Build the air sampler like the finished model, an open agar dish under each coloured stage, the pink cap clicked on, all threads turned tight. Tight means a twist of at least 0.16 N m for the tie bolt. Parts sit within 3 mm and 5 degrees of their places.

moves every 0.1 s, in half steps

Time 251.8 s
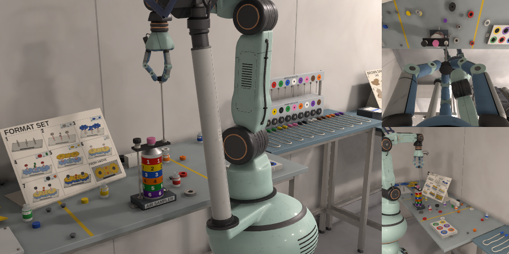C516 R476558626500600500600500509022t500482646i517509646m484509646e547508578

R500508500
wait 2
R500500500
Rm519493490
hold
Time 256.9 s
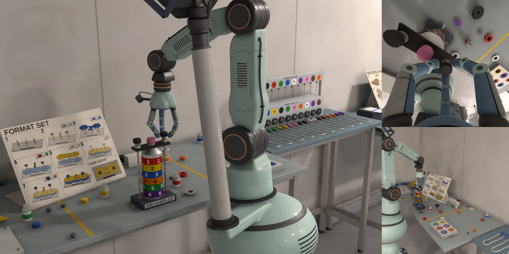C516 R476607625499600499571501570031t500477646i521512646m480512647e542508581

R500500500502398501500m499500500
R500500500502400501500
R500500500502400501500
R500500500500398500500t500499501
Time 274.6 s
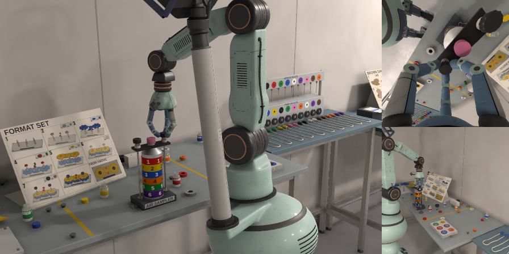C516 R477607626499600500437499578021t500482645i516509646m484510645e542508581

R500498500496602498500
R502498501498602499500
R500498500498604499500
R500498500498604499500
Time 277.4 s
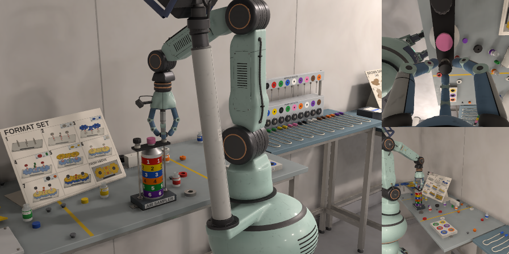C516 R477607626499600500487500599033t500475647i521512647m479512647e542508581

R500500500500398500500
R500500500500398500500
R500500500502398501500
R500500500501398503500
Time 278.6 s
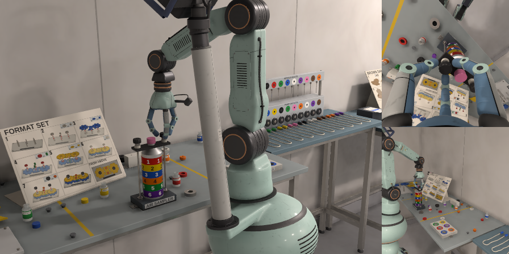C516 R477607626499600499437499422033t500475647i521512647m479512647e542508581

R500500500501396503500
R500500500501396503500t500505500i495497500m505497500
R500500500502394501500
R500500500502398501500t500505500i495497500m505497500
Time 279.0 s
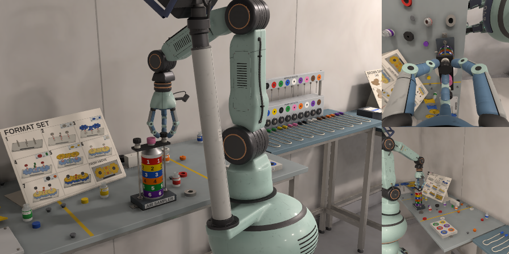C516 R477607626499600499511499401026t500479647i518510647m482511647e542508581

R500500500502436501500t500504499i495497498m505497498
Rt500509496i489493494m512494494
R500500500500496500500t500513494i484490491m517491491
Rt500511495i487491493m514493493
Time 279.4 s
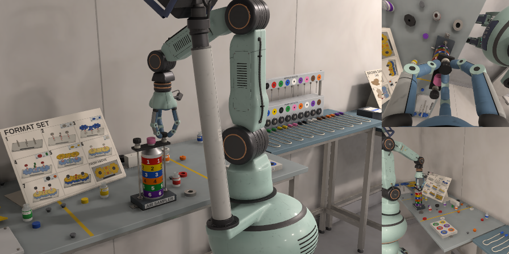C516 R477607626499600499539500408022t500481646i516510646m483509646e542508581

Rt500510495
R500498500500508500500i488492493
R500498500500544500500
R502498501498582499500i487492493m514493493
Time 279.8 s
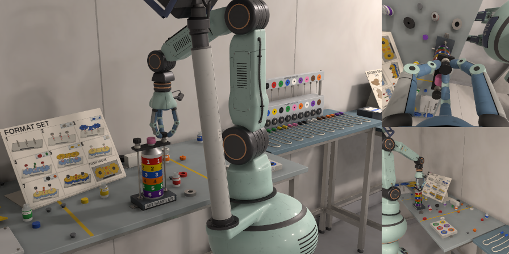C516 R476607626499600499526500403022t500481646i517509646m484510646e542508581

R502498501498600499500t500511495i485492492m514491492
R500498500498604499500i484492492
R500498500498604499500m514490491
R500498500498602499500i484493491
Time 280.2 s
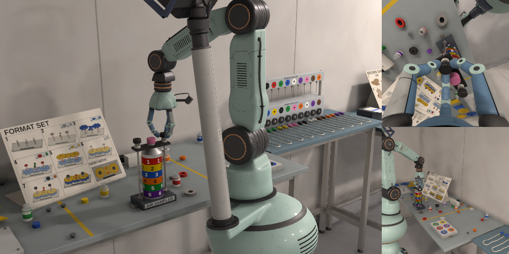C516 R477607626499600499452499412022t500482646i517508646m484510646e542508581

R500498500499604497500m514489491
R502498501499604497500
R500498500498604499500t500512495i483493491
R500498500498604499500i482492491m515489491
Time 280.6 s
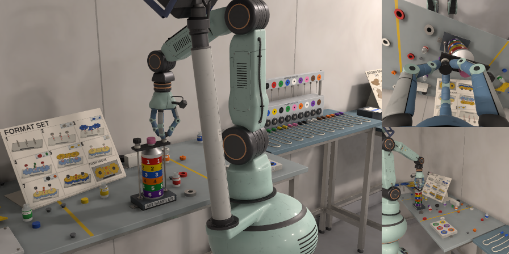C516 R476607626499600500404499472021t500482646i517509646m484510646e542508581

R502498501498604499500
R500498500498604499500m514489491
R500498500498602499500t500511495i482493491
R500498500498604499500
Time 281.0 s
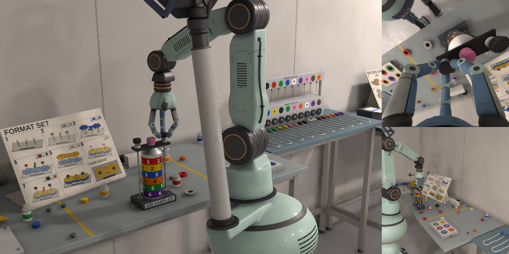C516 R477607626499600499412500547021t500482646i517509646m484510646e542508581

R500498500498604499500t500510495i484494491m513489492
R502498501498602499500i484494492m512490493
R502498501498602499500
R500498500498604499500t500511495
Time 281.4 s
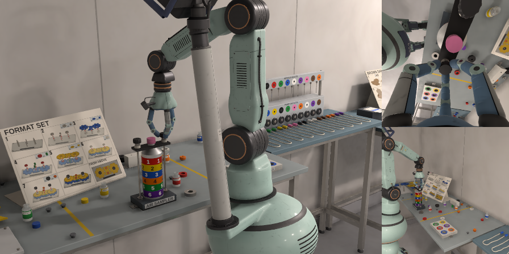C516 R476607626499600499470501596022t500481646i517509646m484510646e542508581

R502498501498604499500i483494491m513489492
R502498501498602499500
R500498500498602499500
R500498500499604497500
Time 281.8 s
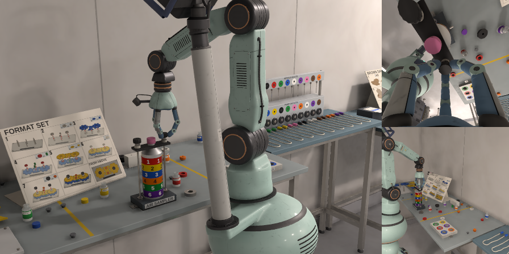C516 R476607626499600499546502589021t500481646i516509646m484509646e541508581

R502498501499606497500
R500498500498602499500t500512494m514490491
R501498498500602500500t500513494m515490491
R500498500500604500500i483493491m515489491
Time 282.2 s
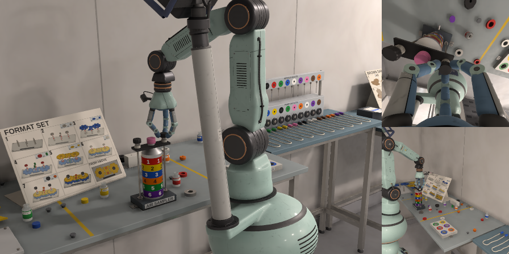C516 R477607626499600499595501530021t500481646i516509646m484509646e542508581

R500498500498604499500t500513494i483492491m516489491
R500498500498598499500t500510495i487494493m512491493
R500498500498562499500t500503499i495498498m504497498
Rt500499500i501501500m499500500
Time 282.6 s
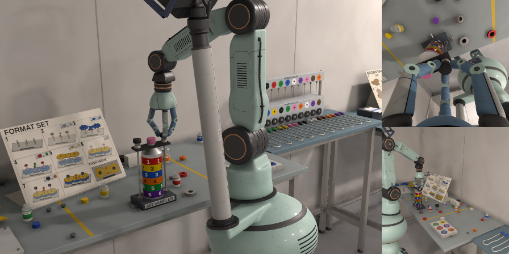C516 R477607626499600499594501466022t500481646i516509646m483509646e542508581

Rt500497500i503502500m497501500
R500500500501492498500t500497500m497501500
R500500500502456501500i502501500
R500500500502418501500i502501500m499501500
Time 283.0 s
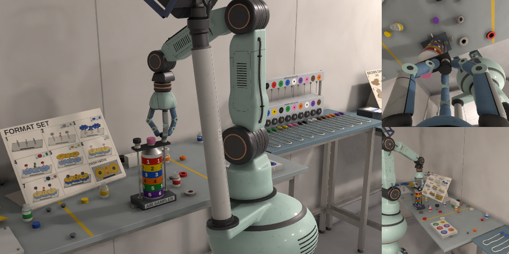C516 R476607626499600499598501478029t500478646i519511646m480511646e542508581

R501500498502400501500t500499500m499501500
R500500500502396501500t500499500i502501500m499501500
R500500500502398501500t500499500
R500500500500398500500t500499500
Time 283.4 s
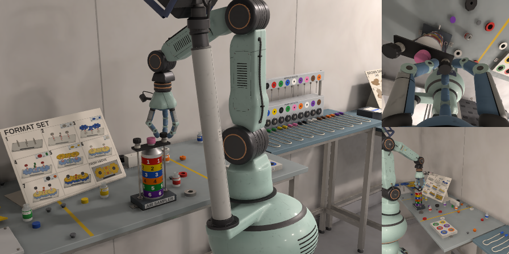C516 R477607626499600500586501551032t500476646i521512646m479512646e542508581

R500500500499396502500
R500500500501398503500
R500500500502398501500
R500500500502396501500
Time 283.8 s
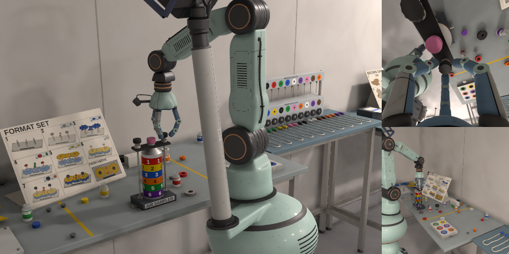C516 R477607626499600499525501597033t500476646i521512646m479512646e542508581

R500500500502398501500
R500500500502396501500
R500500500501396503500
R500500500501398503500
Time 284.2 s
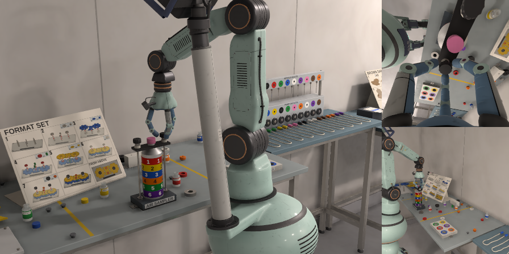C516 R477607626499600499449500586033t500476646i521512646m479512646e542508581

R500500500502398501500
R500500500502398501500
R500500500502396501500
R500500500502396501500
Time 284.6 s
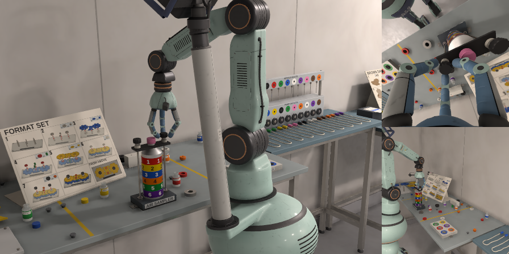C516 R477607626499600499404499526033t500476646i521512646m479512646e542508581

R500500500502396501500
R500500500502396501500
R500500500502398501500
R500500500502398501500
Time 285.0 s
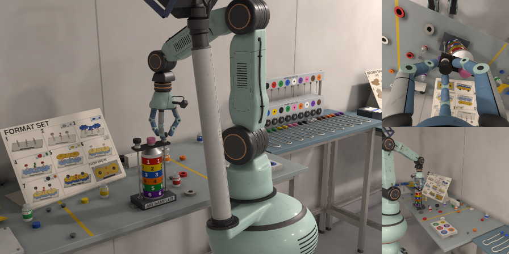C516 R477607626499600499413499450033t500476646i521512646m479512646e542508581

R500500500502398501500
R500500500502398501500
R500500500502398501500
R500500500502396501500t500504500i497498500m504498500
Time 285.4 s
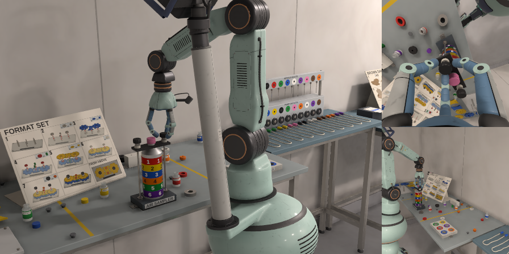C516 R477607626499600499473499404033t500476646i521512646m479512646e542508581

R500500500502394501500
R500500500501400503500t500504500i497498500m504498500
R500500500499436502500t500503500i497498500m503498500
R500500500500476500500t500503499i497498499m504498498
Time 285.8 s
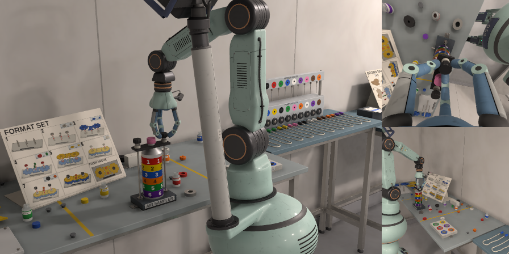C516 R477607626499600499538499408026t500479647i518511646m482510647e542508581

Rt500508496i491495495m511494494
Rt500512494i485491492m517491491
Rt500509495i489493494m513493493
Rt500509496
R502498501500524500500t500514493i482490490m519489489
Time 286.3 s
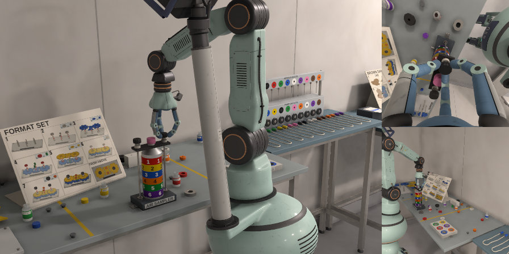C516 R476607626499600499540500408022t500481646i517509645m483509646e541508581

R502498501500564500500t500520490i476487485m525486484
R502498501498592499500t500521488i474486482m527485481
R500498500498598499500i475485483
R500498500499600497500t500524486i472483479m531483477
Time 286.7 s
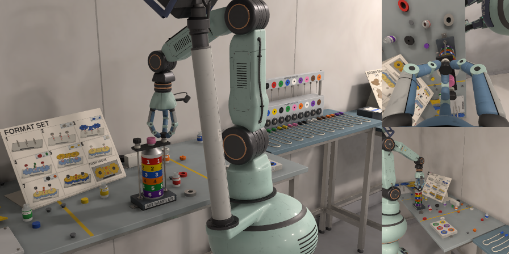C516 R477607626499600499481499402021t500482645i516510645m484509646e542508581

R500498500499600497500t500526485i469482476m533481474
R500498500498600499500t500527484i468481474m534480472
R500498500498600499500t500527483
R500498500498602499500
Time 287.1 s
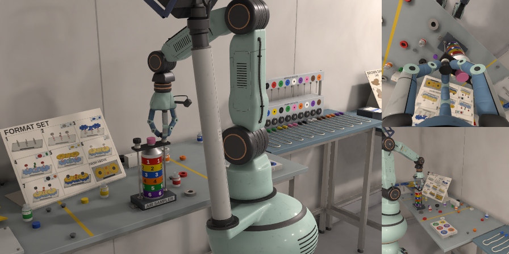C516 R477607626499600499419499442020t500483645i516509645m484509645e541508581

R500498500498600499500
R500498500498600499500
R500498500498600499500
R500498500498602499500
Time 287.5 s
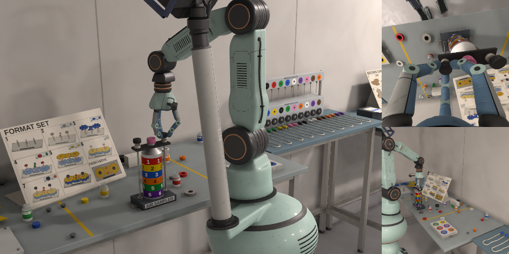C516 R477607626499600500401499514020t500482645i516509645m484509645e542508581

R500498500498600499500
R500498500498600499500
R500498500498602499500
R500498500498602499500
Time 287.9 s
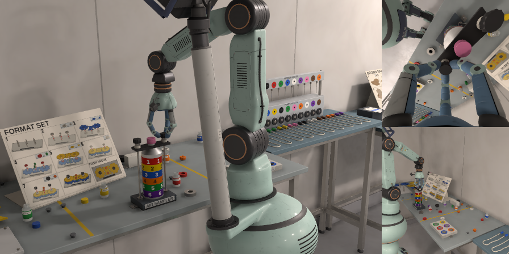C516 R477607626499600500438500578020t500482645i516509645m484509645e542508581

R500498500498600499500
R500498500498600499500
R502498501498600499500
R502498501498584499500
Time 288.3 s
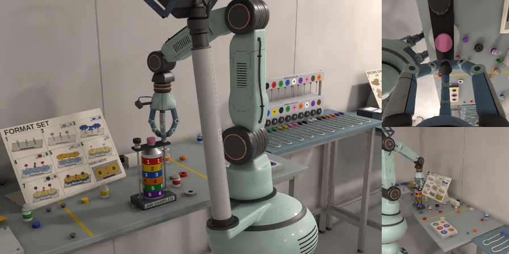C516 R477607626499600500509500600020t500482645i516509645m485509645e541508581

R500498500497558501500
R500498500499538502500
R502496501500532500500t500522487i472485480m528483479
R502498501500530500500t500519490i476487484m524485484
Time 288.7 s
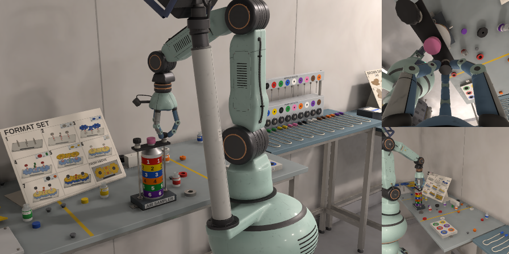C516 R477607626499600499543501590020t500482645i516509645m484509645e542508581

R502498501498530499500t500520489i474486482m526485482
R502498501498532499500i475487483m525485483
R500498500500532500500i474486482m526485482
R500498500500530500500t500524486i471484479m529483478
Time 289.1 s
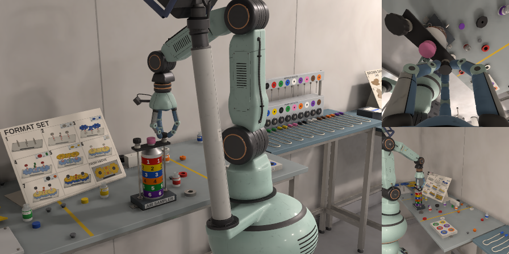C516 R477607626499600499563501578021t500482645i516509645m484509645e541508581

R502498501500532500500t500523487i472485480m528484479
R502498501500532500500t500519490i476487485m524486484
R500498500500532500500t500521489i475486483m526485483
R500498500498532499500t500524486i472484479m529483478
